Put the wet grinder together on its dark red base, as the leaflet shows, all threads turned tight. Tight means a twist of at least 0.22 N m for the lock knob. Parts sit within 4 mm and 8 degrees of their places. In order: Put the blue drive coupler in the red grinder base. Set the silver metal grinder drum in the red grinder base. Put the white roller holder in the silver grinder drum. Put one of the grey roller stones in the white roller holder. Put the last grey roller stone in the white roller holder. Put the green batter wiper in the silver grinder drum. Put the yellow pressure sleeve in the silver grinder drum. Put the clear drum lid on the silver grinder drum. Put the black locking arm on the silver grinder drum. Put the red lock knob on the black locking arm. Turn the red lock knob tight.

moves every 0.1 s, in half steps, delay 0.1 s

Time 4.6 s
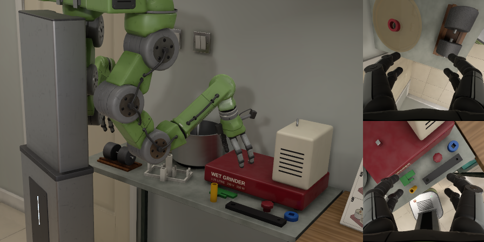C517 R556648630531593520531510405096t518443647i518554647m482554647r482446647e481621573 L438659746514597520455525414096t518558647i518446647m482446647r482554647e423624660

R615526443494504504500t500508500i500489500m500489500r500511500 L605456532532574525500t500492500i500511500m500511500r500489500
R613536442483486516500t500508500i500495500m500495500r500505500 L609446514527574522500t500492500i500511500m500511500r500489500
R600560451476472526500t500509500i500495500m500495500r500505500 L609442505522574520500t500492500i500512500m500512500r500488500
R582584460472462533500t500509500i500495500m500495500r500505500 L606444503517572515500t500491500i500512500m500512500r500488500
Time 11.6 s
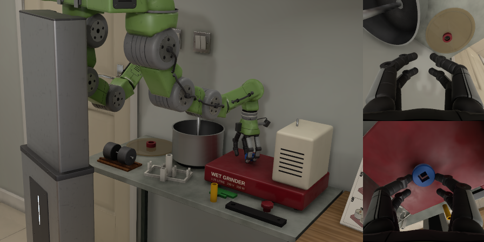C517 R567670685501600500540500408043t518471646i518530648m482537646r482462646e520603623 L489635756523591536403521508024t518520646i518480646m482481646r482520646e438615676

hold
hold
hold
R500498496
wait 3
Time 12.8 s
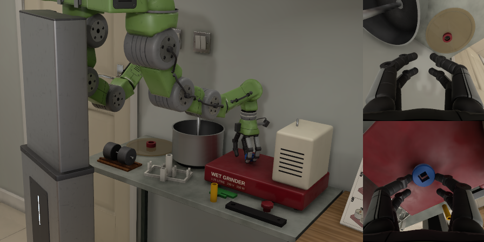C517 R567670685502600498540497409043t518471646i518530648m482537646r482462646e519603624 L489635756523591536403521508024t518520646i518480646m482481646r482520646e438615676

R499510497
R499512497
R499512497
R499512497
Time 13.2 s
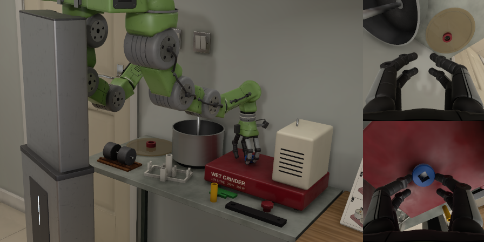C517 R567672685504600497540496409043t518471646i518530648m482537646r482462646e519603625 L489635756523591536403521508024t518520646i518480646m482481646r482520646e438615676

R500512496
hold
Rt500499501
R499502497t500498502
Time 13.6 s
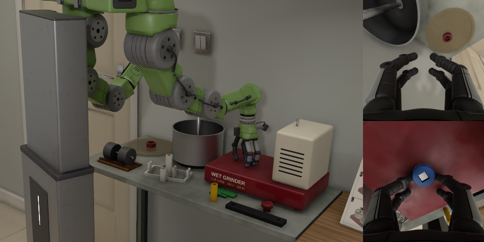C517 R567674685503600497540496409043t518471646i518530648m482537646r482462646e520603625 L489635756523591536403521508024t518520646i518480646m482481646r482520646e438615676

hold
Ri500497499 L502500496499502502500
Rt500501500i500499500 L509510487502512505500
R497500496t500500499i500501500 L517520475504522509500
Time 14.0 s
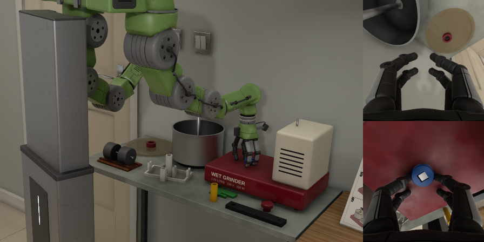C517 R567674685503600498540496409044t518469648i518528648m482537646r482462646e520603625 L489635756523591535403521509024t518520646i518480646m482481646r482520646e438614676

Rt500499499i500502500m500502500r500498500 L524530461508538515500
Rt500498499i500503500m500503500r500497500 L527536451513552520500
Rt500497500i500503500m500504500r500496500 L523544458513554518500
Rt500496500i500504500m500504500r500493500 L519550476512548512500
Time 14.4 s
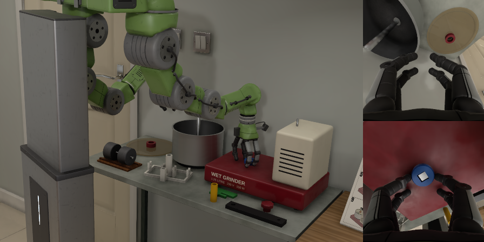C517 R567674685503600497540496409047t518468647i518531648m482539646r482462646e519603625 L494642749522591535407509536024t518520646i518480646m482481646r482520646e437617671

Rm500502500r500493500 L514544494507532508500
R500496500m500499500r500494500 L511534505503514504500
R500480500m500497500r500495500 L506518505
R497458501t500498500i500503500m500496500r500499501
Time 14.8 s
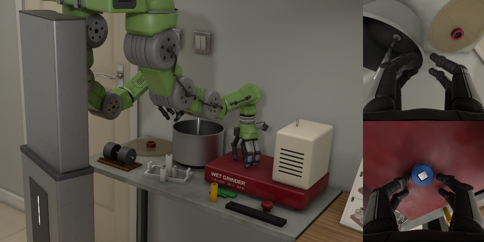C517 R567674685503600497540496409054t518464647i518534648m482542646r482456646e519603625 L498652747524591534419500559024t518520646i518480646m482481646r482520646e436620669

R492440503504500497500i500505499r500503501
R484432510507498495500i500504499r500505501 L497496496
R466444532515492487500r500506500
R448458555524484478500r500505500
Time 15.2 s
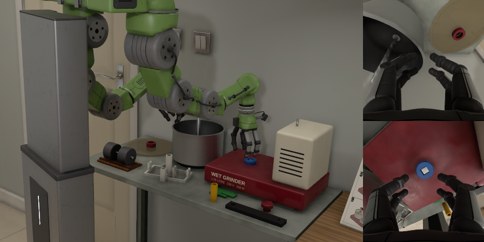C517 R566663687506600500541498409059t518463647i518538647m482538646r482457647e517603623 L498652747524591534419500559024t518520646i518480646m482481646r482520646e436620669

R433464567526474475500
R422462571522464473500
R421458566517458475500
R428458556512454479500
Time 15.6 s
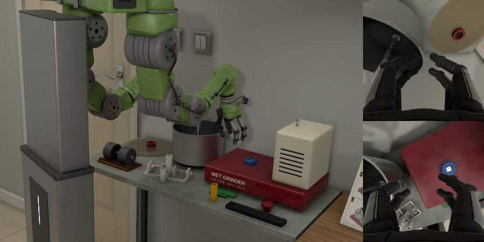C517 R552654702521596520558504418060t518462647i518538647m482538646r482461647e505609621 L498652747525591534419500558024t518520646i518480646m482481646r482520646e436620669

R446476547508460484500
R464498540504470491500
R486516529502482496500
R501524516
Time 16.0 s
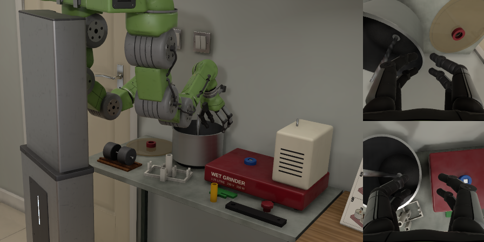C517 R540648714525591533579500439060t518462647i518538647m482538646r482462647e499610622 L498652747525591534419500558024t518520646i518480646m482481646r482520646e436620669

R504518506502498501500
hold
R500500496
hold
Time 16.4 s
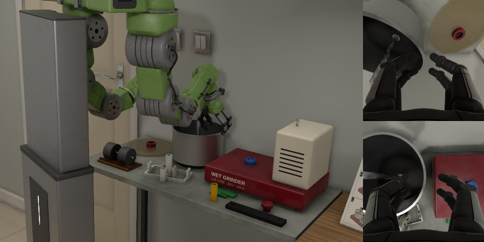C517 R540652716524591534581500442060t518462647i518538647m482538646r482462647e499610623 L498653747524591534419500558024t518520646i518480646m482481646r482520646e436620669

hold
hold
hold
R499498497
hold
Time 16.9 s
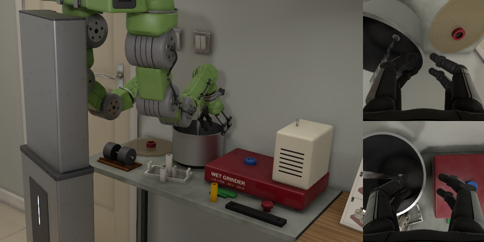C517 R540652716524591534581500442060t518462647i518538647m482538646r482462647e499610623 L498653747525591534419500558024t518520646i518480646m482481646r482520646e436620669

L502498496
hold
hold
hold
R502508501t500505500i500495500m500495500r500505500 L506520505t500495500i500504500m500504500r500496500
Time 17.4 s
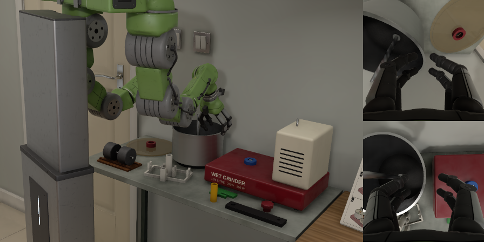C517 R540652716524591534581500442060t518462647i518538647m482538646r482462647e499610623 L498652747525591534419500558024t518520646i518480646m482481646r482520646e436620669

R504516504 L514540516
R508518506t500505500i500495500m500495500r500505500 L514544516t500495500i500505500m500504500r500495500
R508516506t500505500i500495500m500495500r500505500 L512538512t500495500i500505500m500504500r500495500
R505516503t500505500i500495500m500495500r500505500 L507528508t500495500i500505500m500504500r500495500
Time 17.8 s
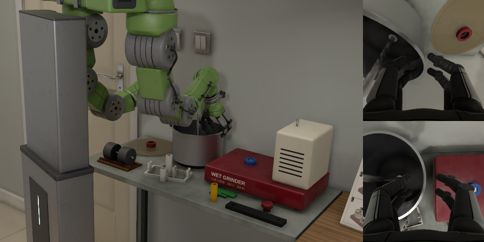C517 R541656718524591534581500442051t518467647i518534647m482533646r482466647e500610624 L501661750524591534419500558015t518515646i518484646m482484646r482516646e437621671

R504516502t500505500i500495500m500495500r500505500 L503516504t500495500i500505500m500504500r500495500
R504514502t500506500i500495500m500495500r500505500 L500506500t500495500i500505500m500504500r500495500
R504512502t500506500i500494500m500495500r500506500 Lt500495500i500505500m500504500r500495500
R505514503t500505500i500494500m500495500r500505500 Lt500495500i500505500m500504500r500495500
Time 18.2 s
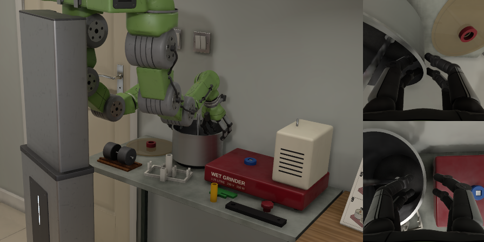C517 R542660719524591534581500442038t518474647i518528647m482527646r482472647e500610625 L502664752524591534419500558003t518508647i518490647m482489646r482510647e438622671

R503514504t500505500i500494500m500495500r500505500 Lt500501500i500505500m500505500r500495500
R503510504t500505500i500494500m500495500r500506500 Lt500499500i500501500m500501500r500498500
R502508501t500505500i500494500m500495500r500506500 Lt500486492i500520489m500518490r500482490
R503506499t500505500i500494500m500495500r500506500 Lt500473483i500536475m500534476r500465475
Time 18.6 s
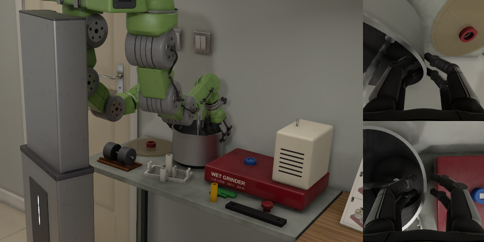C517 R543663720524591534581500442024t518481647i518521647m482522646r482479647e501610626 L502664751525591534419500558000t518508647i518492647m482491647r482507647e438622671

R503506499t500505500i500494500m500495500r500506500 Lt500466475i500545462m500544464r500456462
R500504500t500505500i500494500m500495500r500506500 Lr500457464
R501502498t500505500i500494500m500495500r500506500 Lt500468477m500542466r500458465
Rt500505500i500494500m500495500r500506500
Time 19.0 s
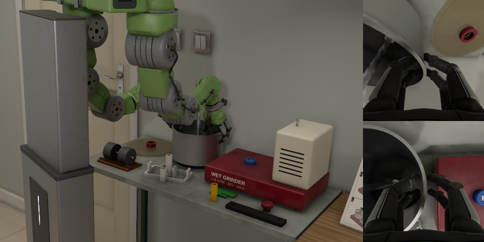C517 R544664721524591534581500442011t518487647i518514647m482516646r482485647e501610627 L502665752524591534419500559000t519505645i518493646m482493645r482505645e438622671

R499498497t500505500i500494500m500495500r500506500
Rt500505500i500494500m500495500r500506500
Rt500501500i500494500m500495500r500506500
Ri500499499m500495500
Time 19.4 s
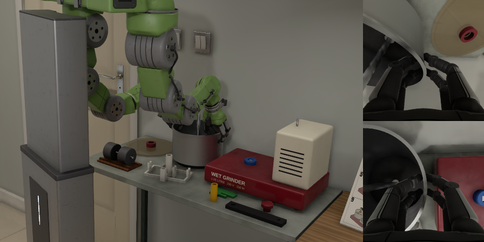C517 R544664721524591534581500442000t518492647i518508647m482510647r482492647e501609627 L502665752525591534419500559000t519505645i518493646m482493645r482505645e438622671

Ri500499499m500495500r500501499
Rt500508497i500488495m500492497r500511495
Rt500522489i500470483m500474484r500530482
Rt500532479i500457467m500460469r500544466
Rt500534475i500454461m500457463r500547459
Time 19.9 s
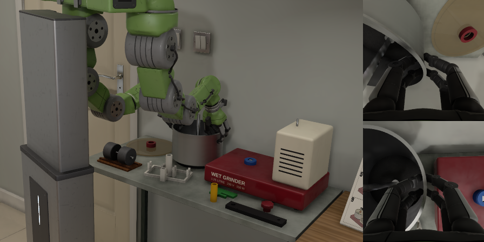C517 R544665721524591534581500442000t518493647i518506647m482506646r482494647e501609627 L501665752524591534419500558000t519505645i518493646m482493645r482505645e438622671

Rr500546460
Rt500532476
Rr500545461 L500494496
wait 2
R499474493501502498500 L501470498501502498500
R497450492501506498500 L504446500501504498500
R496424494501508498500 L504424504503506499500
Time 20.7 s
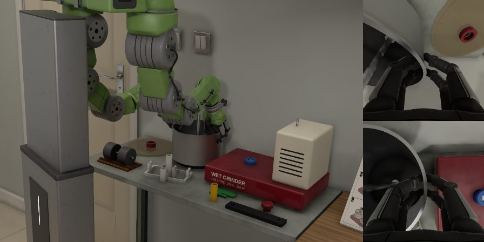C517 R544664721525591534581500441000t518495646i518506646m482506646r482494647e501610626 L502664751525591533419501559000t519505645i518493646m482493645r482505645e438622671

R492412489500508500500 L501410503503508499500
R494412486500508500500 L503410499500510500500
R498418481500510500500 L511416496500510500500
R510432467500514500500 L528430485503512499500
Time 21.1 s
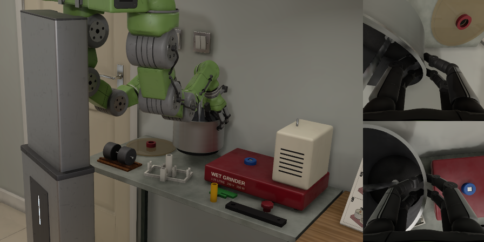C517 R543648719527591533577500436000t518495646i518506646m482506646r482495647e500607627 L503648752527591532423500564000t519505645i518493646m482493645r482505645e441617675

R524442452501518498500 L545442473503516499500
R534462436500518500500 L557462461500518500500
R540478428500518500500 L566476452500520500500
R541486427500520500500 L568484449501520498500
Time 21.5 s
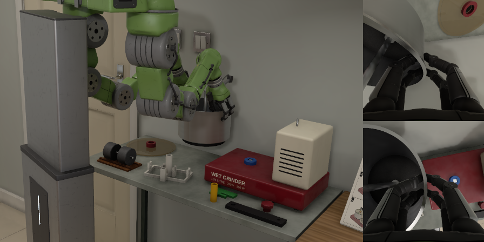C517 R548638710531591529569500427000t518495646i518506646m482506646r482495647e501606623 L512637748530591529431500573000t519505645i518493646m482493645r482505645e446613678

R540488428500520500500 L567488451501518498500
R539488430500518500500 L565488450501518498500
R538490432498518499500 L565488450501518498500
R538490432499520497500 L567488451501518498500
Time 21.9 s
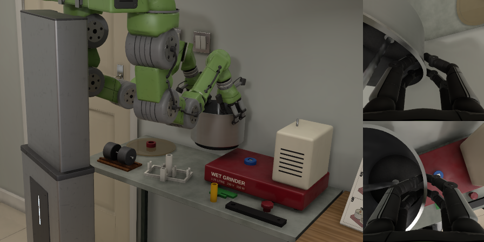C517 R557637695534591525557501418000t518495646i518506646m482506646r482495646e503609615 L528636738534591524443500582000t519505645i518493646m482493645r482505645e452611677

R538490432501520498500t501531477 L568488449498520499500
R538490432500518500500 L567488446498520499500
R538490432500518500500 L567488446501518498500
R537488434498520499500 L567488446501518498500
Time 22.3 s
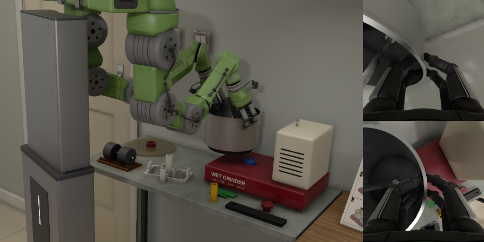C517 R567636680538591520545501411000t518495646i518506646m482506646r482495647e504611609 L544636727537591518456500590000t519505645i518493646m482493645r482505645e460608677

R535490435498520499500 L566488448501518498500
R532494440500518500500 L562492451501518498500
R526498448500516500500 L553496457499516497500
R513504464498512499500 L535502470499512497500
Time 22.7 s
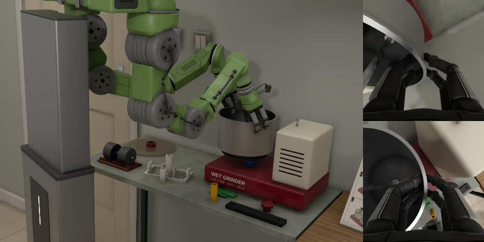C517 R576636667540591514532501405000t518495646i518506646m482506646r482495647e506612603 L560636716539591514469499595000t519505645i518493646m482493645r482505645e469605675

R503508481499508497500 L516506486501508498500
R497506492500506500500 L503502495t499469478i500544462
R495498497500502500500 L496496498
L496492498
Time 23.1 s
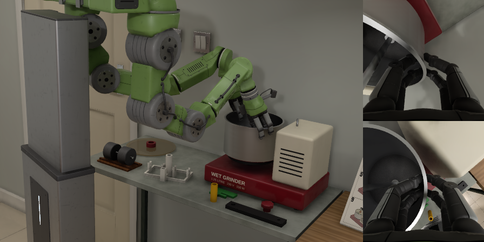C517 R578639661541591511524500403000t518494646i518506646m482506646r482495646e506614601 L566638712541591511475500597000t519505645i518493646m482493645r482505645e472604675

R495492497 L496492498500500500500
hold
hold
hold
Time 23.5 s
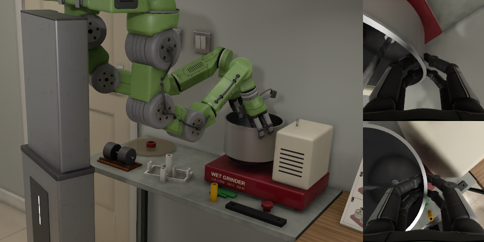C517 R578639662541591511525500403000t518495646i518506646m482506646r482494647e506614601 L566638712540591510476500597000t518505645i518494646m482493645r482505645e472604675

hold
R494492499
hold
R494492499
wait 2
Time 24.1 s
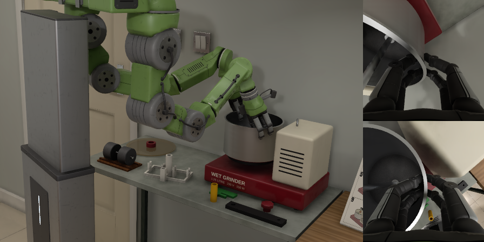C517 R578639662541591510524500403000t518495646i518506646m482506646r482495647e506614601 L566638712540591511475500597000t518505645i518494646m482493645r482505645e472604675

L495494497
R494496499 L495496497498500499500
R494498499498500499500 L495498497
R494498499 L496500498
R494502499 L496502498
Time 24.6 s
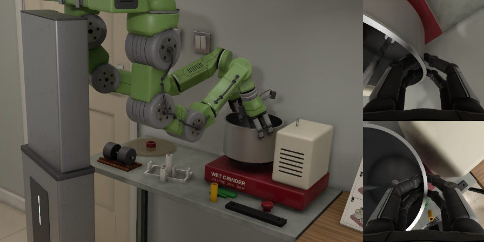C517 R578640662541591510524499403000t518495646i518506646m482506646r482495647e506614602 L566639712540591510476500597000t518505645i518494646m482493645r482505645e472604675

R495506497 L495504497
R495506497 L495506497
R496506498 L495506497
R496506498 L495506497
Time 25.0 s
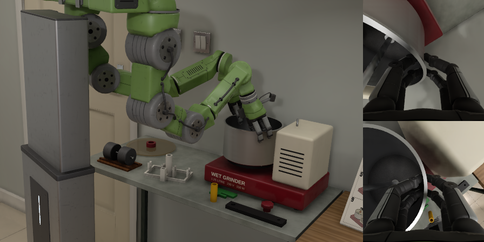C517 R578643662541591510524499403000t518495646i518506646m482506646r482495647e505615601 L566643712540591510476500597000t518505645i518494646m482493645r482505645e472605675

R495506497t500531479m500457463r500546460 L495506497
R495506497 L496506496
R495506497 L496504498
hold
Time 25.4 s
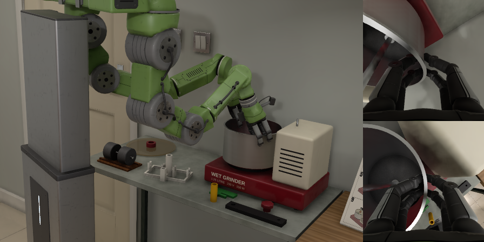C517 R578646662541591510524499403000t518495646i518506646m482506646r482495647e505616601 L566646712540591510476500597000t518505645i518494646m482493645r482505645e471606675

L495496497
hold
hold
R496500500t500517491i500473485m500475485r500527484 L496500498t500483491i500526484m500525486r500476486
Rt500501500i500499500m500499500r500501500 Lt500501500i500501500m500501500r500499500
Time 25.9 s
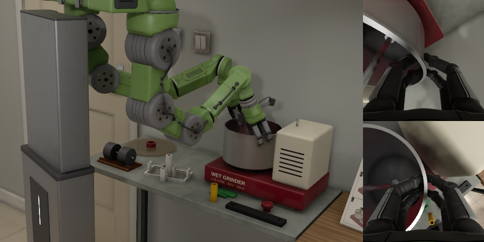C517 R578646662541591510524499403000t518495646i518506646m482506646r482495646e505616600 L566646712541591510476500597000t518505645i518494646m482493645r482505645e471607675

R496498500t500499500i500501500m500501500r500499500 Li500499500m500499500r500501500
R498500499t500499500m500501500r500499500 L498500499t500501500i500499500m500499500
Rt500498499i500501499m500501499r500499499 Lt500501499i500499499m500499499r500501499
R498500499t500498499i500501499m500501499r500498499 Lt500502499i500498499m500498499r500501499
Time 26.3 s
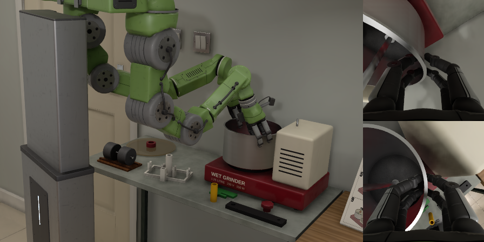C517 R578646662541591510524499403001t518492646i518509647m482509646r482492647e505616601 L566646712541591510476500597001t518508646i518491647m482491646r482507646e471607675

Rt500491500i500509499m500508500r500490499 Lt500509500i500491500m500491500r500510500
R496496498t500486501i500516499m500516500r500485500 L496496498t500515501i500485501m500484501r500517501
R488478496t500483501i500518500m500518501r500482501 L488480496t500518501i500482501m500481501r500520501
R479458494i500512500m500512500r500488500 L478460496t500518501i500481501m500481501r500520501
